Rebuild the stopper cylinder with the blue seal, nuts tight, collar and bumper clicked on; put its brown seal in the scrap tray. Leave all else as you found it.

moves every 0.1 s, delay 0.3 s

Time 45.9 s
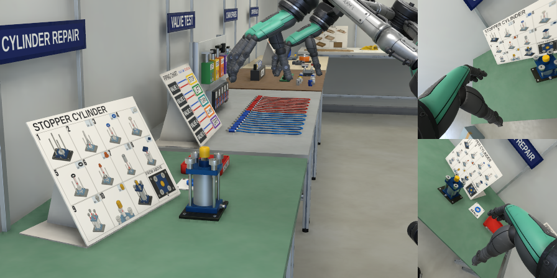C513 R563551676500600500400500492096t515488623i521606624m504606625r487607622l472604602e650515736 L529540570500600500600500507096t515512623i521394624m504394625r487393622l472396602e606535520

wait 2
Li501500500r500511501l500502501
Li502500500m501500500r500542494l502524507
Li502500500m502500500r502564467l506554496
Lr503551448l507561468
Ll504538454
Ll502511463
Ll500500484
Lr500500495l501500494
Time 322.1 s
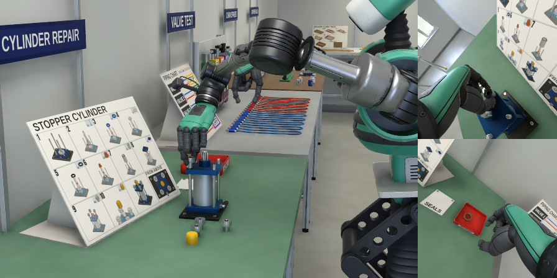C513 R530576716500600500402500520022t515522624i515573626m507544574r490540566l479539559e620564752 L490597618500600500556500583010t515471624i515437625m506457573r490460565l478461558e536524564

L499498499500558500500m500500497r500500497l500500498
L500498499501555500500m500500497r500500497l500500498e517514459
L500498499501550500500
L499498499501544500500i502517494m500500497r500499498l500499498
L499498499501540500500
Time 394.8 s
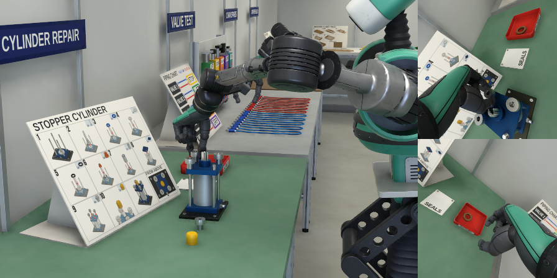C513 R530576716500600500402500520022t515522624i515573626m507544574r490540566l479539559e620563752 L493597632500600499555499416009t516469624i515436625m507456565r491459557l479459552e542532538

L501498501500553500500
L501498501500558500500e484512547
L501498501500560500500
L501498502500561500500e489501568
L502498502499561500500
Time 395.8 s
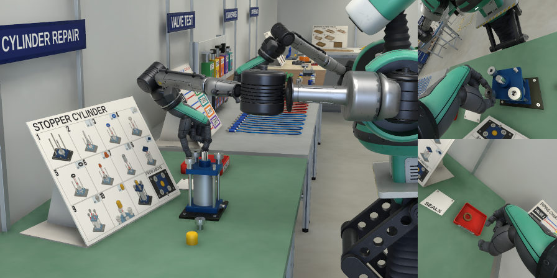C513 R530575716500600500402500520022t515522624i515573626m507544574r490540566l479539559e620563752 L493597633500600502402500481009t516470624i516436625m507456563r490458556l478458551e531549580

Lt498483495i501514496m500499500r500499500
L501497501499494501500t499492498i500507498
L501496501499485501500t501500500i501500500m500501500r500501500
L501495500499467501500t501501500i501499500m500501500r500501500
L500495499499449501500t501501500i501498500e496499440
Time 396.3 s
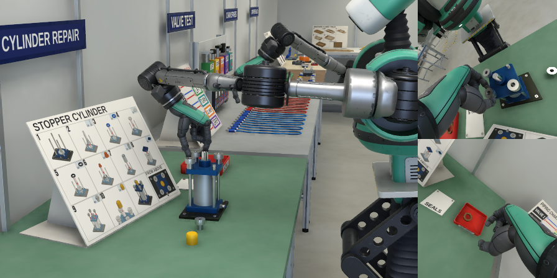C513 R530576716500600500402500520022t515522624i515573626m507544574r490540566l479539559e620563752 L493597633501600501400501499009t517470624i516437625m507456563r490458556l478458551e532548586

L499495497500440500500t500501500i500497500e500496431
L500496497500439500500t501501500e508493431
L501498498500439500500i500499500e514491436
L501500499501439500500t499502499i499499500m500500503r500501502l500501501
L500500499501445500500i499499500m500501506r500501504l501503503e519483456
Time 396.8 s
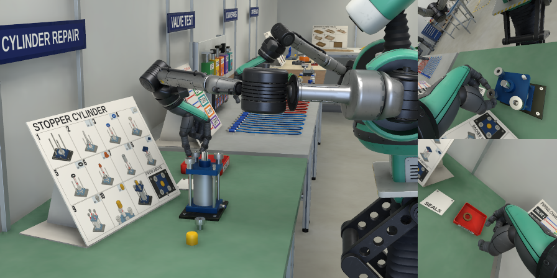C513 R530576716500600499402500520022t515522624i515573626m507544574r490540566l479539559e621563752 L493596633500600499423499437013t517474625i516434625m507456563r490458556l478458551e531547564

L500500499501451501500m500499507l501503504e516474472
L500500499501455501500t499500500i500499500m500500506r500500506l501501505
L500500499501457501500t499500500i500499500m500500505r500500505l500500504e511471493
L500499499500459501500r500500504
L500500499500459500500r500500502l500500502e503479508
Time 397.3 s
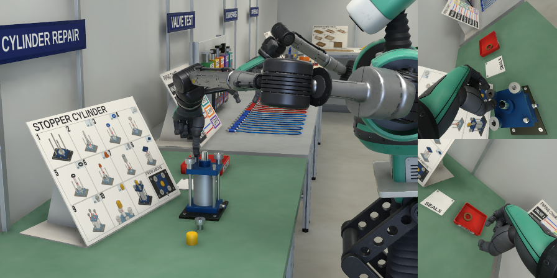C513 R530575716500600500402500520022t515522624i515573626m507544574r490540566l479539559e620563752 L493595633500600499515499401016t516476624i515432625m507457568r490460560l479461554e539539539

L500501500500457500500m499500502r500500502
L499500500499454501500
L499500500499449501500
L500500500499444501500
L500500500499440501500e489491554
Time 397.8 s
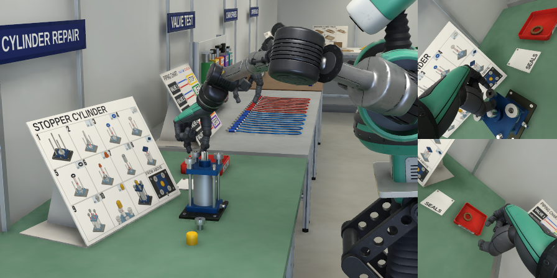C513 R530576716500600500402500520022t515522624i515573626m507544574r490540566l479539559e620563752 L493595632501600501580499441016t515475624i515431625m507457573r490460565l478461559e543527540

L501500500499439500500
L501501500499439500500e493501558
L501503500498439500500
L501504500498440499500
L502505500499441499500e496523545
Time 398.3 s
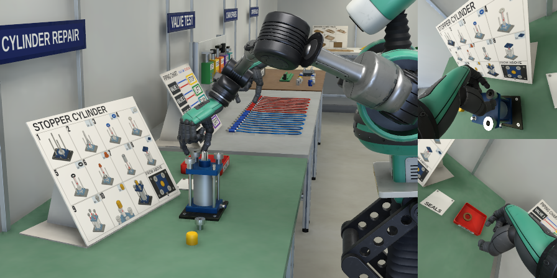C513 R530575716500600500402500520022t515522624i515573626m507544574r490540566l479539559e620563752 L493595632500600502592499538016t515475624i516431625m506457574r490460566l479461559e537522562

L502503500499457499500
L502501500499481500500
hold
hold
L500500500500502500500
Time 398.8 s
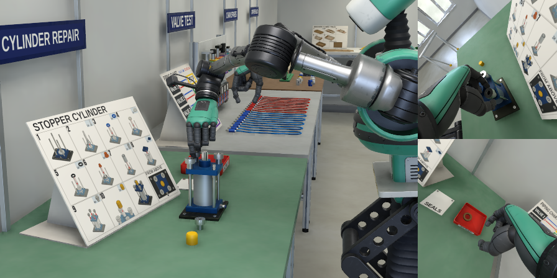C513 R530576716500600500402500520022t515522624i515573626m507544574r490540566l479539559e620563752 L494597633500600500515500599016t515475624i516431625m506457574r490460566l479461559e535530585

L499500500500503500500t500496500i500504500
L499500500500507500500
L500499500500515500500i499504500
L500499499500533500500t500497500i500504500
L499499499500550500500t500497500i499500500e503480468
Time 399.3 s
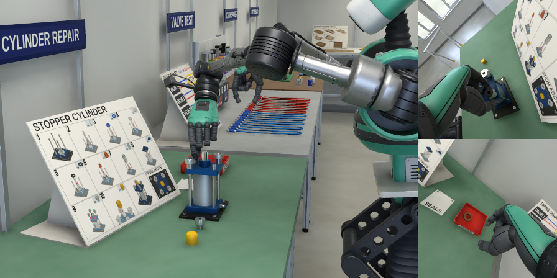C513 R530576716500600500402500520022t515522624i515573626m507544574r490540566l479539559e620563752 L494597632500600500514500599016t515475624i516432625m506457574r490460566l479461559e535530585

L499499499500558500500t499500500i500501500
L500499499500560500500t500494498i501507498m500499499r500500499
L500499498500560500500t500488496i502514496m500500497r500500497l501500497e507494446
L499499499500560500500t501484495i503517494
L499499499500560500500m500500497r500500497e510507448
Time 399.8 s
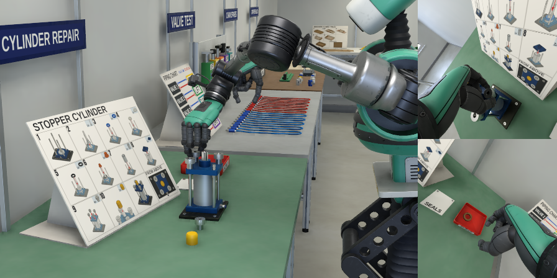C513 R530576716500600500402500520022t515522624i515573626m507544574r490540566l479539559e620563752 L493597633500600500573500568011t516472625i515434626m506457574r490460566l479461559e536523572

L500499499501559500500m500500497r500500497l501500498
L500499499501552500500t500484495i502515495m500500497l501500498e509514463
L500499500501544500500m500500497r500500497l500500498
L500499500501541500500i502516495m500500497r500500497l500500498
L500499500501540499500
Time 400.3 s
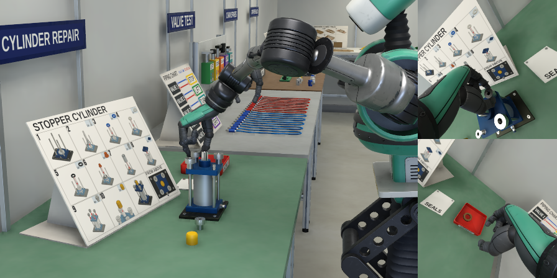C513 R530575716500600500402500520022t515522624i515573626m507544574r490540566l479539559e620563752 L493597632501600499597499475009t517470624i516437625m506457571r490460563l479461556e541525546

L500499500501539499500t500485496m500500497r500499497l500499498
L500499500501539499500e492535500
L500499500501543499500
L500499500501547500500t501485495m500499498r500499499l500499499
L500499501500552500500
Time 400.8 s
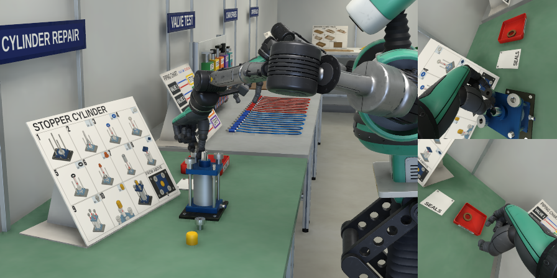C513 R530575716500600500402500520022t515522624i515573626m507544574r490540566l479539559e620563752 L493597633500600499542499409009t516470624i516436625m506457566r490460558l479461553e541535538

L500499501500557500500e483512547
L501499501500560500500m500499499r499499499l500499499
L501499501500561500500
L501499501499561500500e495498573
L501499501499560501500
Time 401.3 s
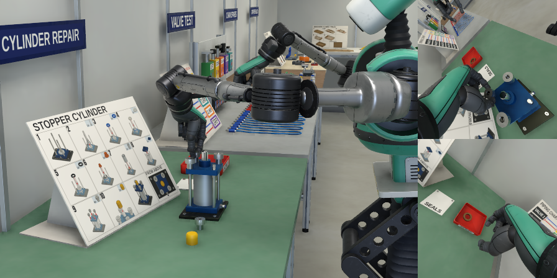C513 R530575716500600500402500520022t515522624i515573626m507544574r490540566l479539559e620563752 L493597633500600500455500411009t516470624i516436625m506456563r490458557l478459551e534548551

L501498502499547501500
L501498501498524500500
Le503494512
hold
hold
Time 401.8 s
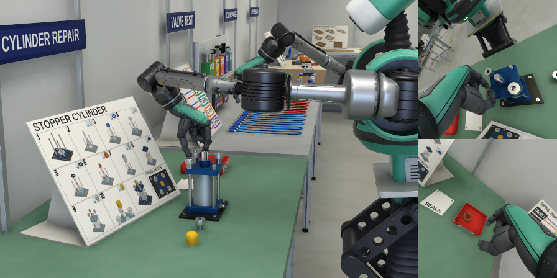C513 R530576716500600500402500520022t515522624i515573626m507544574r490540566l479539559e620563752 L493597633501600502400501493010t517471624i516437625m506455562r490458556l478458551e532549583

hold
L500498501499494501500t500492498i501507498
L500497501500484501500t499500500i500501500
L500496500500466501500t500501500i500499500
L500495499500450500500t500501500i500499500e496499441
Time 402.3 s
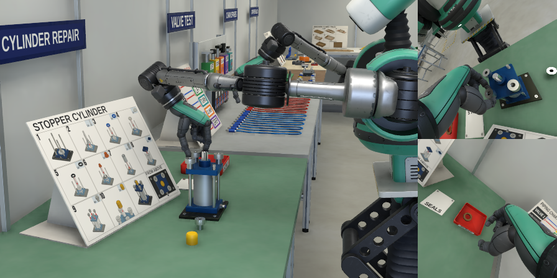C513 R530576716500600500402500520022t515522624i515573626m507544574r490540566l479539559e620563752 L493597633501600500400501500010t517471624i516437625m506455562r490458556l478458551e532548586

L500495498500441500500t501501500i500498500e501496431
L500496497501439500500t501501500e508495429
L500498498501439500500e515493434
L500500498501440500500
L500499499502445500500i500499500m500501502r500501502l500501501e518480458
